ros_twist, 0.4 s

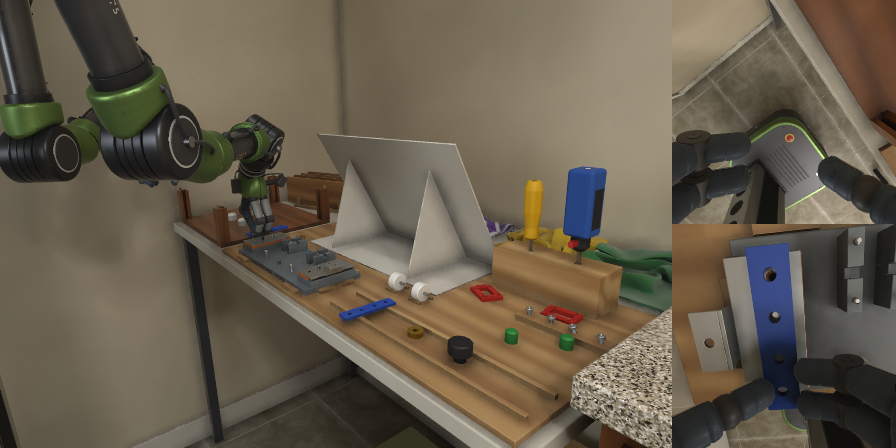R 455 168 63, 0 1 -100, 0 -100 -1, 12, tips 0 -14 129, 12 15 131, -12 15 131. L 326 423 159, 0 0 -100, 75 -66 0, 40, tips 0 29 129, 12 -28 131, -12 -28 131. Base. Camera 44 -775 366, 54 80 -28, 82 -57 -5

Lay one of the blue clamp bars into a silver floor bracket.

right_twist: {linear: {x: -0.001, y: 0.002, z: -0.025}, angular: {x: 0.00, y: 0.00, z: 0.00}}
right_gripper: {position: 0.000}
right_thumb: {thumb_x: 0.000, thumb_y: 0.000, thumb_z: 0.000}
right_index: {index_x: 0.000, index_y: 0.000, index_z: 0.000}
right_middle: {middle_x: 0.000, middle_y: 0.000, middle_z: 0.000}
left_twist: {linear: {x: 0.000, y: 0.000, z: 0.000}, angular: {x: 0.00, y: 0.00, z: 0.00}}
left_gripper: {position: 0.040}
left_thumb: {thumb_x: 0.000, thumb_y: 0.000, thumb_z: 0.000}
left_index: {index_x: 0.000, index_y: 0.000, index_z: 0.000}
left_middle: {middle_x: 0.000, middle_y: 0.000, middle_z: 0.000}
cmd_vel: {linear: {x: 0.000, y: 0.000}, angular: {z: 0.000}}
